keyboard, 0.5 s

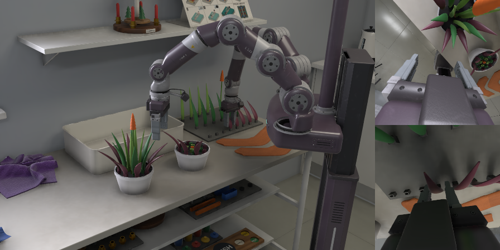R 237 873 2115, 0 100 0, 78 0 62, 37. L -83 638 1460, 0 100 0, 20 0 98, 94. Base. Camera 922, 1 39 92, 100 -2 0

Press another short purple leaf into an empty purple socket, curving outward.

R> r1 x37
